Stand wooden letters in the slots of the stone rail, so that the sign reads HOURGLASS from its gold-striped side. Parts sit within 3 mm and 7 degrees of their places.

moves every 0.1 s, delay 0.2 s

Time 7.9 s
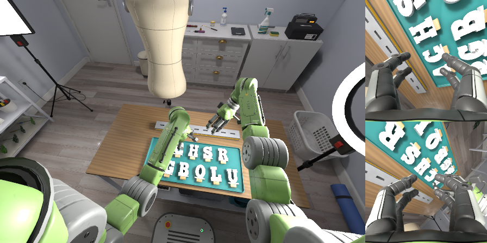C552 R538653360457586475444452432035t518475647i518525647m482525647r482475647e556594299 L506677350505598517433516428064t518539647i518460647m482460647r482540647e464631274

R495503504506477507500 L550516459508528509500
R495507501505483506500e499495509 L547516455508528509500e509516483
R496509498503490504500 L543516451509529509500
R497507498501496502500 L539516451510528508500
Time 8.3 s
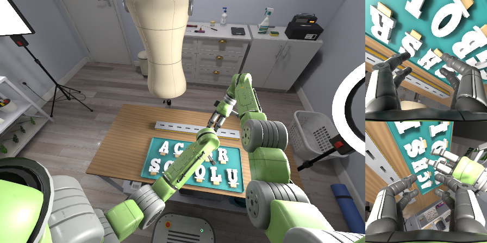C552 R536654362458585467477455414035t518475647i518525647m482525647r482475647e555588306 L528684334500596528408510463064t518539647i518460647m482460647r482540647e469635266

R498503498 L531517455509525507500
R499501498 L523517462507521505500
L513516474505514503500
L506514485503508501500
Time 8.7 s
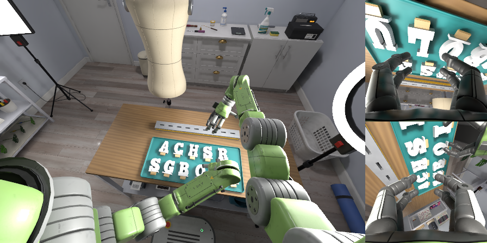C552 R536656362458584466481455412035t518475647i518525647m482525647r482475647e555589307 L542691315502591541400502501064t518539647i518460647m482460647r482540647e469638259

L502508494
hold
hold
hold
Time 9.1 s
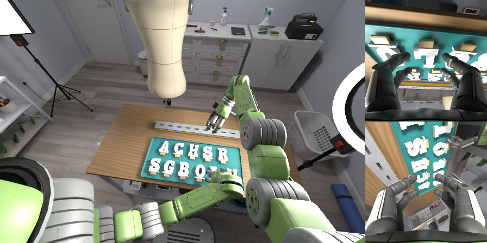C552 R536656362458584466481455413035t518475647i518525647m482525647r482475647e555589307 L543695312504590543400500508064t518539647i518460647m482460647r482540647e469639257

Re501526499
hold
R499499498 L499499499
R499498498
L499499498
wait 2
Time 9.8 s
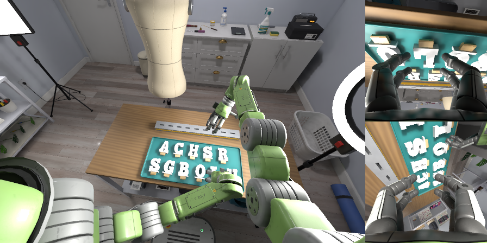C552 R536656361457584466481455413035t518475647i518525647m482525647r482475647e555589307 L543695311504590543400501508064t518539647i518460647m482460647r482540647e468639257

hold
L500501500
L501502500499501501500
L501505500
L500506499500500500500
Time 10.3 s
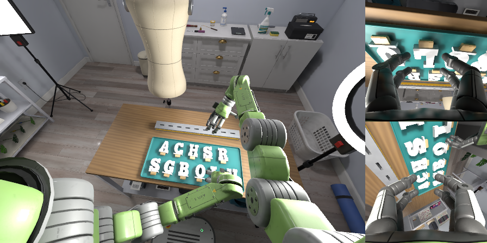C552 R536656362457584466481455413035t518475647i518525647m482525647r482475647e555589307 L544695311504590543400500508064t518539647i518460647m482460647r482540647e469639258

L499507499
L499507499
hold
L499501499
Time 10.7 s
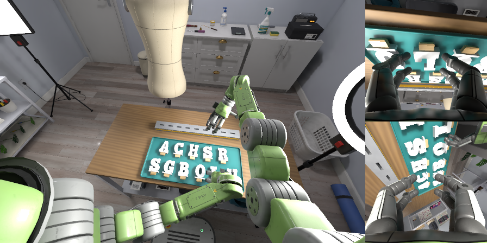C552 R536656361457584466481455413035t518475647i518525647m482525647r482475647e555589307 L544698311504590543400500508064t518539647i518460647m482460647r482540647e469639258

hold
L499500499
Lt500497500i500503500m500503500r500497500
L499500499t500492500i500508500m500508500r500492500
L499501499t500488500i500512500m500512500r500488500
Lt500492500i500508500m500508500r500492500
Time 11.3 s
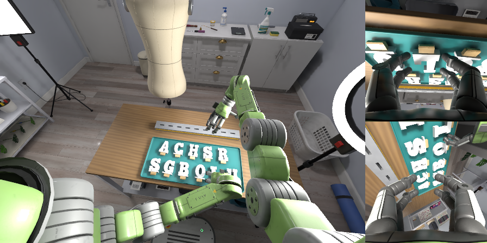C552 R536656361457584466481455413035t518475647i518525647m482525647r482475647e555589307 L544699311504590543400500508061t518538647i518461647m482461647r482539647e469639258

L499501499t500490498i500515497m500514497r500486497
Lt500477492i500535487m500530488r500470488
L499502499t500465485i500550475m500544477r500456477
Lt500465484i500550474m500535480r500465480
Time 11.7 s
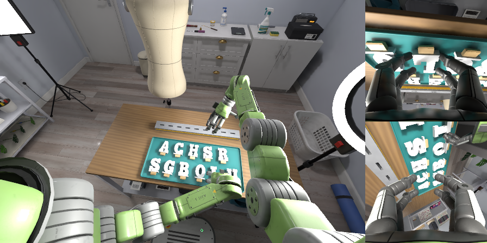C552 R536656362458584466481455413035t518475647i518525647m482525647r482475647e555589307 L544699311504590543400500508050t518532647i518466647m482475646r482525646e469639258

L500501500501500500500t500461483i500553473m500521489r500479489
Re500503501 L499496500502501500500t500465486i500549478m500516493r500484493
L499490500504501499500t500467488i500546480m500514495r500486495
R499500498e500507500 L498481504510503499500t500469489i500544482m500512494r500488494e497500498
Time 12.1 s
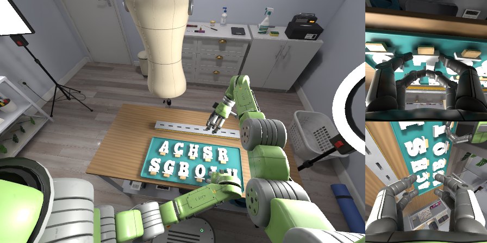C552 R536656362457584466481455413035t518475647i518525647m482525647r482475647e555589307 L544699311504590543400500509048t518531646i518467646m482495638r482505638e469640258

Re500507500 L497474509517504500500t500472491i500541485m500509496r500491496e489501493
L493472516522505500500t500475492i500537487m500506497r500494497
Re501506502 L491472524524506499500t500476493i500535489m500503498r500497498
R499499499e500506501 L489475531525507499500t500478494i500533490m500502499r500498499e489502497
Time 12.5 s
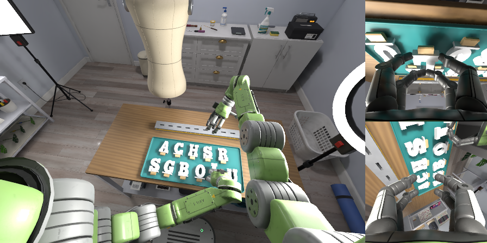C552 R536656361457584466481455413035t518475647i518525647m482525647r482475647e555591306 L542689316507579562401498514049t518531646i518467647m482494640r482506640e464640255

Re500504501 L488479535526506500500i500531491m500501500r500499500e481506495
Re500505501 L487483537526506499500t500479495e489505497
L487486537526507499500
L488489534526507499500i500530492m500501500r500499500
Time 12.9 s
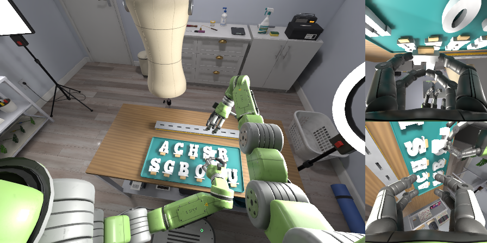C552 R536655361458584466481455413035t518475647i518525647m482525647r482475647e555593306 L539679330513556582402493521049t518531646i518467647m482493640r482507640e457641253

Re500505501 L489493527526506499500t500481495i500528492m500499500r500501500e493503498
L493494519522506500500t500482496i500526494m500497501r500503501
L495495512516505500500t500484496i500524494m500495501r500505501
L497497506509503499500i500523495m500495502r500505502
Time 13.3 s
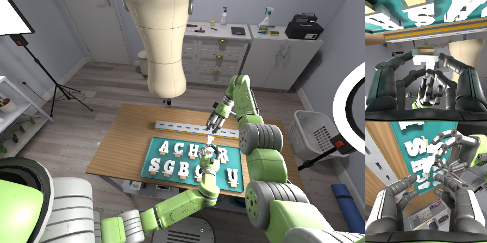C552 R536656361458584466481455413035t518475647i518525647m482525647r482475647e555595306 L534675344523520595405484526049t518531647i518466647m482492641r482508641e453643252

L499499501m500497501r500503501
L500500499501500500500t500481495i500528492m500503499r500497499
Lt500480494i500530491m500506497r500494497
R499500498500501500500t500503500i500497500m500497500r500503500 Li500531491e503492502
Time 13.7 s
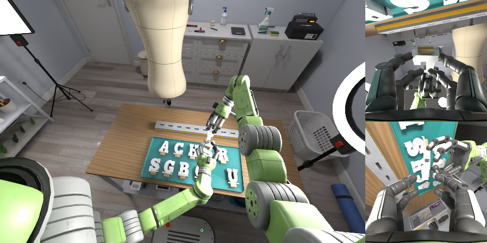C552 R536656361458584466481455413035t518475647i518525647m482525647r482475647e555595306 L534674346525513596405483527049t518531647i518466647m482488642r482512642e452644252

R499504497501501500500t500505500i500495500m500495500r500505500 Li500529491m500503499r500497499
R498508495502501499500t500505500 Lt500481495i500529492m500500501r500500501
R495512493t500505500i500495500m500495500r500505500
R493512494t500505500i500495500m500495500r500505500 Lt500482495i500527493m500499501r500501501
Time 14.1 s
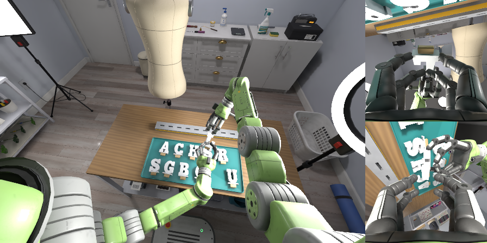C552 R535659361457584467480456412029t518478647i518522647m482522647r482478647e555599304 L534676346525513596405483527049t518531647i518466647m482493640r482507640e453644252

R493512494t500505500i500495500m500495500r500505500 L499499499t500483496i500526494m500497501r500503501
R494509495t500505500i500495500m500495500r500505500 Lt500485496i500524494m500496501r500504501
R496505496t500505500i500495500m500495500r500505500 Li500522495m500495502r500505502
R498503497t500505500i500495500m500495500r500505500 Li500523495m500497501r500503501
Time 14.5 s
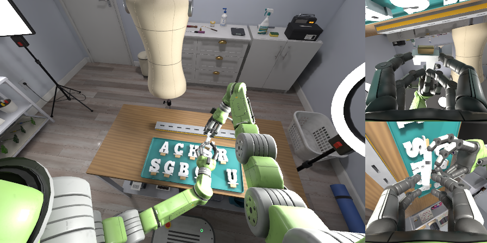C552 R533665359458585468479457412017t518484647i518517647m482517647r482483647e553603302 L534676346525513596405483527049t518531647i518466647m482491642r482509642e453644252

Rt500500499i500500499m500495500r500505500 Lt500482495i500528492m500503499r500497499
Rt500513494i500481491m500483492r500517492 Lt500480494i500530491m500506497r500494497
Rt500525486i500465479m500468480r500532480
Rt500533480i500456470m500462471r500538471 Lr500497499
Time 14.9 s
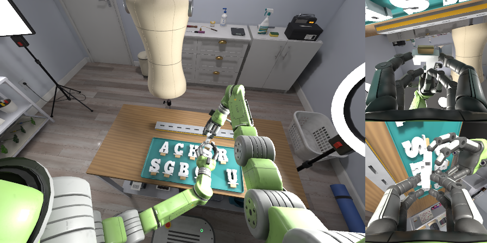C552 R532666358458585468479457412014t518486647i518516647m482511647r482489647e553604302 L534676346525513596405483527049t518531647i518466647m482489642r482511642e453644252

Rt500532480i500456469 Lt500481495i499528492m500499500r500501500
Rt500532479i500455468m500465473r500535473 Lt500482495i499527493m500498501r500502501
Lt500487497i500521496
Lt500495499i500507499m500501500r500499500
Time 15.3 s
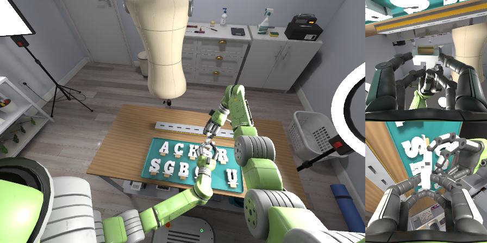C552 R532666358458585468479457412010t518489646i518514646m482505643r482495643e553604301 L534676346525513596405483527049t518531647i518466647m482492640r482508641e453644252

R500499500 L500499500t500501500i500499500m500501499r500499499
R500499501 L500499501t500501500i500499500m500500499r500500499
R500499501 L500499501t500502500i500499500m500498500r500502500
R500500501 L500500502t500502500i500498500m500497501r500503501
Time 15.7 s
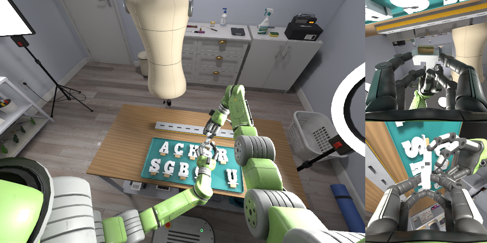C552 R532666359458585468479457412009t518489645i518514646m482505643r482495643e553604302 L534676346525513596405483527053t518533647i518464647m482492640r482508641e453644252

R500499502501500500500 L499499501t500505499i500495499m500491502r500509502
R500498505503500499500 L495499496497499500500t500510500i500490500m500476505r500524505
R501499507506499497500 L490499491493499501500t500507500i500493500m500474505r500526505
R501499509508499496500 L480500490488498501500t500503500i500497500m500479504r500521504
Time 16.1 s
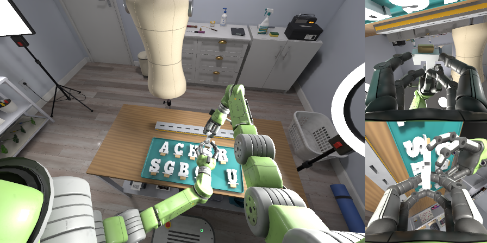C552 R533666360458585469479458412009t518489645i518514646m482505643r482495643e553603303 L534676347525513596405483527060t518536647i518461647m482487642r482513642e453643252

R502499513510499495500 L470502492484498501500t500498499i500502499m500488501r500512501
R501500518510498494500 L461504496482498502500t500498500i500504500
R501502521510498494500 L456506501482497502500m500497500r500503500
R500502522511498494500 L455507504481497502500i500502500
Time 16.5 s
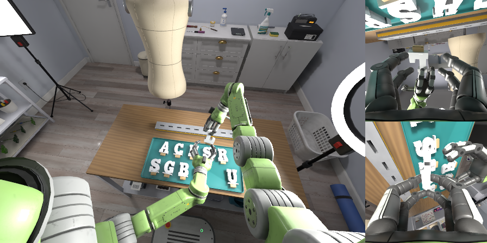C552 R534666366464591479479470407009t518489645i518514646m482505643r482495643e552605302 L524677344522532592405486528067t518540646i518457647m482462646r482537646e443641247

R499504522511498494500 L456508506481497502500
R498505521511498494500 L456508507481497502500
R497507520511499494500 L456510508481497502500
R495509519511499494500 L457510509480497502500
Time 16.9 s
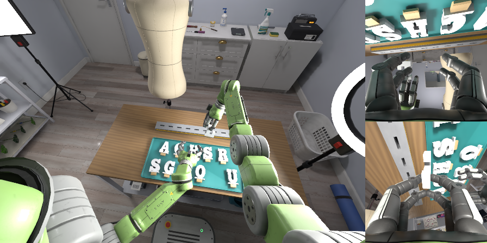C552 R534668376473596491480486403009t518489645i518514646m482505643r482495643e550605304 L505681346518557580404491527064t518540647i518460647m482461646r482539646e441636239

R494511517511498494500 L458511510480497502500
R493512514510498495500 L459513511481498502500
R493512510508499496500 L460515511481498502500
R494510506505500497500 L465515510483498502500
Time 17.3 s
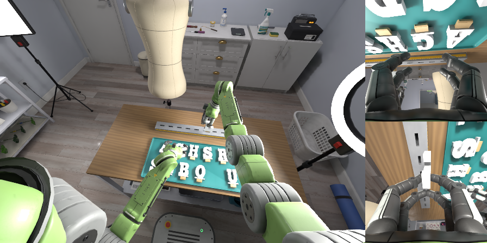C552 R532673385482598507482503402009t518489645i518514646m482505643r482495643e546608304 L484688350513580559403497525064t518540647i518460647m482461646r482539646e447634242

R495508503503500498500 L472514508487498502500
R497505502 L481513505491498502500
R498503500 L490510502495499501500
L496506500
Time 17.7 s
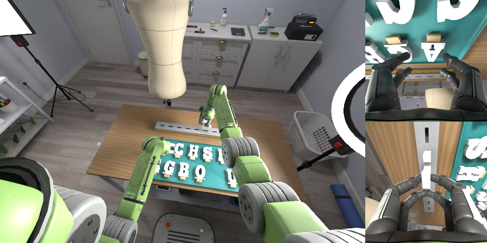C552 R530677388485598511483509402009t518489645i518514646m482505643r482495643e544609303 L472694353510590543403500523064t518540647i518460647m482461646r482539646e451634251

hold
hold
hold
hold
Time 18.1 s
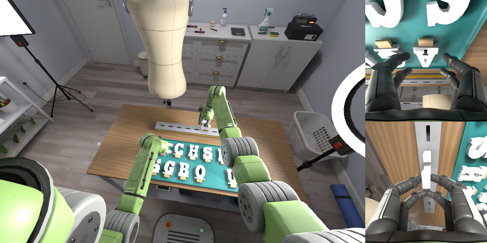C552 R529677388485598512483509402009t518489645i518514646m482505643r482495643e544609303 L470696354510591541403500523064t518540647i518460647m482461646r482539646e451634252

Rt500531481i500454467
hold
R501499499 L501500499
hold
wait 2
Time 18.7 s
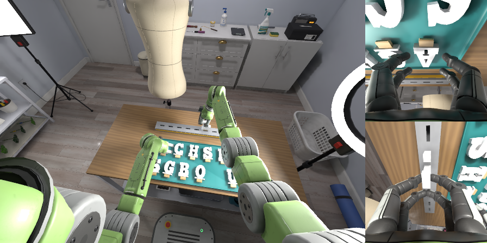C552 R530678388485598512483509402009t518489645i518514646m482505643r482495643e544609304 L470696354510591541403500523064t518540647i518460647m482461646r482539646e451634252

R501499499 L500500498500499500500
R502500499499499501500 L500501498
R502501499498499501500 L500503498
R501503499 L500504498
R500504499 L500505499
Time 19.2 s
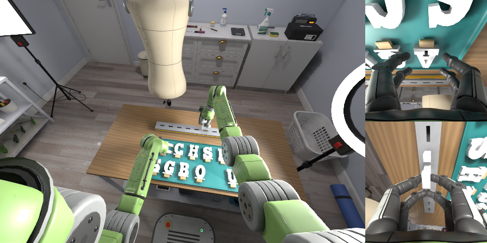C552 R530678388484598510484507402009t518489645i518514646m482505643r482495643e545608305 L470697354509591541402500522064t518540647i518460647m482461646r482539646e451634252

R500505498 L500505499
R500505498 L500504499500499500500
R500504498 L500504499
R501504499 L501504499
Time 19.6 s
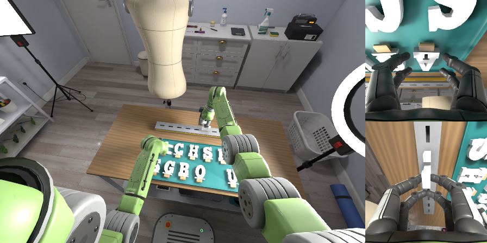C552 R530680388484598510484507402009t518489645i518514646m482505643r482495643e545608305 L470699353509591541402500521064t518540647i518460647m482461646r482539646e451634252

R501505499
hold
R500501498
hold
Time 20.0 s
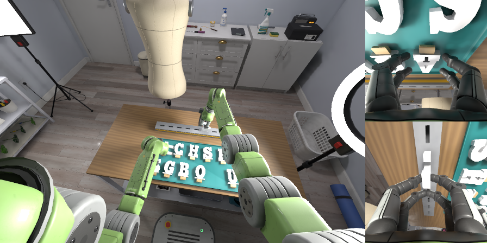C552 R530682388484598510484507402009t518489645i518514646m482505643r482495643e545608306 L470701353509591541402500521064t518540647i518460647m482461646r482539646e451635252

hold
hold
hold
Rt500517492i500473487m500480489r500520489 L499500500500501500500t500494500i500506500m500506500r500494500
Rt500500501i500499500m500499500r500501500 L499501500t500489500i500511500m500511500r500489500
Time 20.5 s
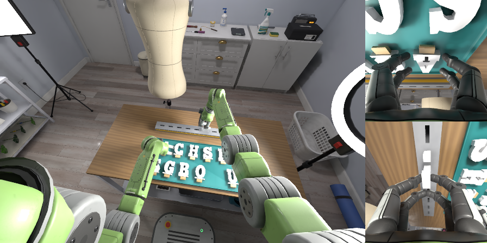C552 R530683388484598510484507402009t518489645i518514646m482505643r482495643e545608305 L470701353509591541402500521064t518540647i518460647m482461646r482539646e451635252

Rt500499500i500501500m500501500r500499500 L500501500t500488500i500512500m500512500r500488500
Rt500499500i500501500m500501500r500499500 Lt500496499i500505499m500505499r500495499
R500500499t500499499i500501499m500501499r500499499 L500501499t500484495i500524493m500520494r500479494
Rt500498499i500502499m500502499r500498499 Lt500471489i500542483m500536484r500464484
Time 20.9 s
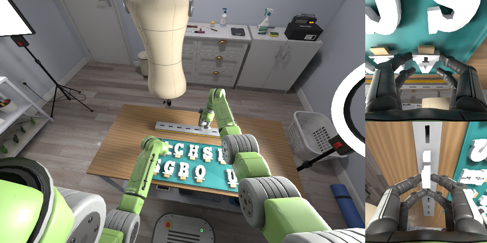C552 R530683388484598510484507402014t518486646i518516646m482507644r482493644e545608306 L470701354509591540402500522052t518533647i518466647m482472646r482528646e451635253

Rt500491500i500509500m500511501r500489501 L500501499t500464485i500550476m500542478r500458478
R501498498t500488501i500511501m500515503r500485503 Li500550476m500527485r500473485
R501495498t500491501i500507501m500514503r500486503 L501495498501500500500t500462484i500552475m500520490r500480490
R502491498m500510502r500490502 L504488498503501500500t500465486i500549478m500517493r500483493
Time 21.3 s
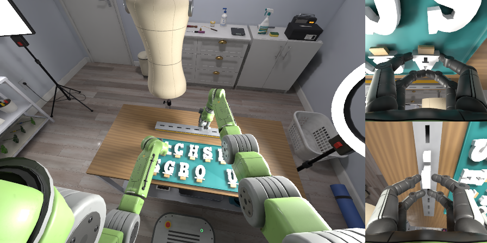C552 R530683388484598510484507402029t518479646i518523646m482515644r482485644e545608305 L470701354509591540402500522048t518531646i518467646m482495637r482505637e451635253

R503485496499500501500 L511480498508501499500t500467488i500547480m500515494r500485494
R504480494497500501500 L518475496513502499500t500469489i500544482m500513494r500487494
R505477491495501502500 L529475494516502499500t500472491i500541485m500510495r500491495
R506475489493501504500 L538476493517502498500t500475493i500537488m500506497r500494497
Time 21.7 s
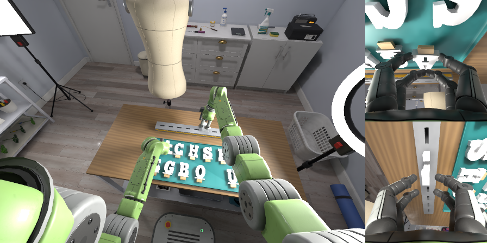C552 R531677387483598508483505402035t518475647i518526647m482524646r482475646e546608304 L474694353511586550403498524048t518530646i518467646m482495640r482505640e450634247

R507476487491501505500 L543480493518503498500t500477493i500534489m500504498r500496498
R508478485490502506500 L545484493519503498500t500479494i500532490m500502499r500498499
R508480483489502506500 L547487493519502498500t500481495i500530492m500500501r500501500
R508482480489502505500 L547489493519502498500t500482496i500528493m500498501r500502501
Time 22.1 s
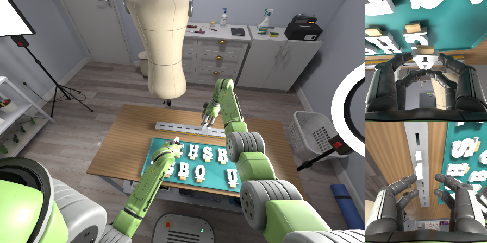C552 R534667382476597497481493402035t518475647i518526647m482525646r482475646e549604306 L492685351514570570404494526048t518530646i518466646m482494640r482506640e445635241

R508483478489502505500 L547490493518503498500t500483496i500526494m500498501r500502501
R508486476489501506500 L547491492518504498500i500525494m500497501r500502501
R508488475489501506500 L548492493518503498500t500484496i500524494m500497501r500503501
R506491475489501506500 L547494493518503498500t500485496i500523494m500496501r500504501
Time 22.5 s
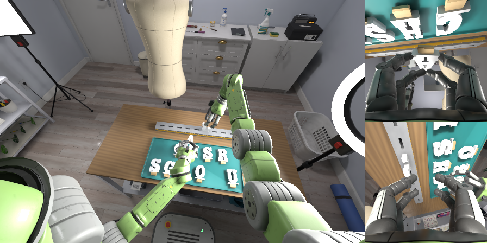C552 R537660373468593484480477405035t518475647i518526647m482525646r482475646e553600305 L512680349518549585404489527049t518531647i518467647m482492641r482508641e444638244

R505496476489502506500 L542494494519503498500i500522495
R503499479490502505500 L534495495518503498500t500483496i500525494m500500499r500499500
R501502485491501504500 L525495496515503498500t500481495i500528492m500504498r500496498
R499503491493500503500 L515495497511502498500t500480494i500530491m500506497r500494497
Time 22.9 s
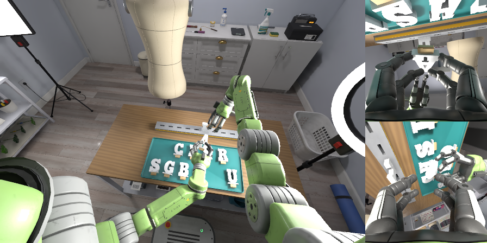C552 R539658362459587470480460411035t518475647i518526647m482525646r482475646e555599304 L531677347523522595405484527048t518531647i518467647m482489642r482511642e451642251

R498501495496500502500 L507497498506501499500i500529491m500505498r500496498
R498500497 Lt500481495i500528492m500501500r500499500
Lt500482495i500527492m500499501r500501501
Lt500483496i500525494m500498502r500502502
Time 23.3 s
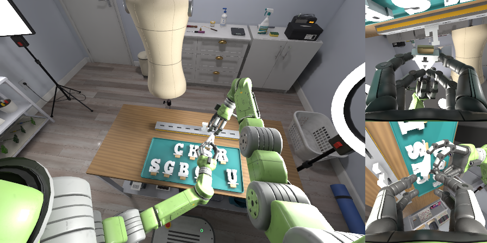C552 R538659361457584466481455413035t518475647i518526647m482525646r482475646e556597305 L535676346525514596405483527048t518530647i518467647m482493640r482507640e454643252

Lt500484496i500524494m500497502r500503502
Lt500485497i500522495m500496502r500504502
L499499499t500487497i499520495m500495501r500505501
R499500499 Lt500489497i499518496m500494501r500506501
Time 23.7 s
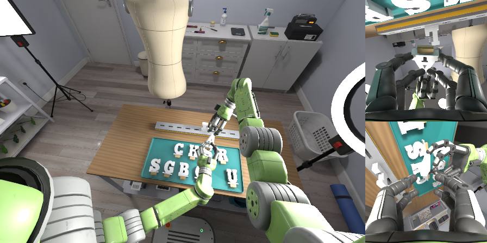C552 R538659361457584466481455413035t518475647i518526647m482525646r482475646e556597305 L534676346525514596405483527047t518530647i518467647m482489642r482511642e454643252

L499499499t500490498i499516497m500494502r500506502
Lt500489497i499518496m500497501r500502501
Lt500484496i499524494m500505499r500495499
Lt500482495i499528492m500510496r500490496
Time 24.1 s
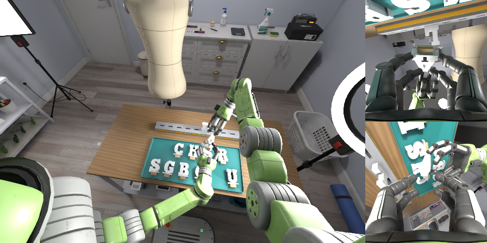C552 R538659361457584466481455413035t518475647i518526647m482525646r482475646e556597305 L534676346525514596405483527047t518530647i518467647m482484644r482516644e453643252

R500502498499500501500t500505500i500495500m500496500r500504500 Li499528492
R501507497498501502500 Lt500483495i499525493m500503498r500497498
R499511496t500505500i500495500m500496500r500504500 Lt500486497i499521495m500496502r500504502
R495513494t500505500i500495500m500496500r500504500 Lt500489497i499517496m500492503r500508503
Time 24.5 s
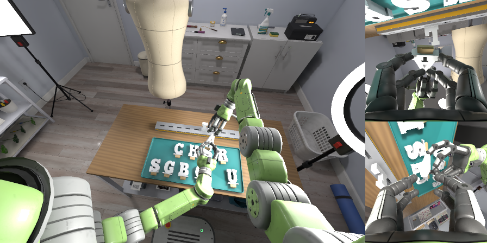C552 R538661360456583465481453414029t518478647i518523647m482523646r482477646e557598306 L534676346525514596405483527046t518530647i518468647m482492640r482508641e453643252

R493513493t500505500i500495500m500496500r500504500 Lt500490498i499515497m500491504r500509504
R494510493t500505500i500495500m500496500r500504500 Lt500491498i499514497m500493502r500507502
R495507495t500505500i500495500m500496500r500504500 Lt500489498i499516497m500498501r500502501
R496504497t500505500i500495500m500496500r500504500 Lt500486496i499520495m500503498r500497498
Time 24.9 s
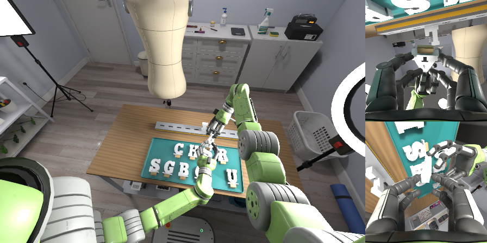C552 R536666358456582465481453414018t518484647i518517647m482518646r482482646e556602304 L534676346525514596405483527047t518530647i518468647m482484644r482516644e453643252

Rt500501500i500498500m500496500r500504500 Lt500484496i499524494m500508497r500492497
Ri500500499m500496500r500504500 Lt500483495i499524493
R500500498t500499499i500500499m500496500r500504500 Li499525493
Rt500507497i500490496m500493497r500507497 Lt500485496i499522494m500501500r500499500
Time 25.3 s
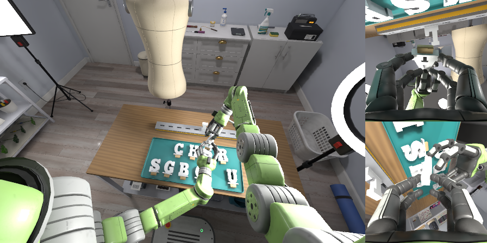C552 R535667358455582465481453414015t518485647i518516647m482514646r482486646e555603304 L534676346525514596405483527046t518530647i518468647m482489642r482511642e453643252

Rt500520490i500472486m500476487r500524487 Lt500487497i499520495m500497501r500503501
Rt500531482i500458473m500463474r500537474 Lt500488497i499518496m500494502r500506502
Rt500534479i500455467m500464472r500536472 Lt500489497i499516496m500494502r500506502
Ri500455468m500465474r500535474 Lt500495499i499508499m500499501r500501501
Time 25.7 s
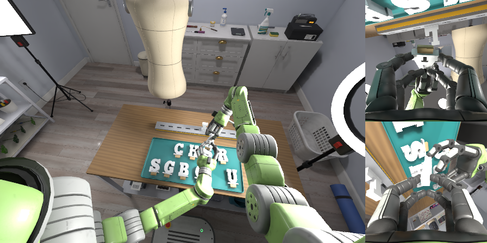C552 R535668358455582465481453414010t518488646i518513646m482505642r482495642e555603303 L534676346525514596405483527046t518530647i518468647m482488642r482512642e453643252

R500499500t500531480m500466474r500534474 Lt500499500i500501500m500504499r500496499
R500499501 L500499500t500501500i500499500m500504498r500496498
R500498501 L500499501t500501500i500499500m500501499r500499499
R500498501 L500500502t500502500i500499500m500498500r500502500
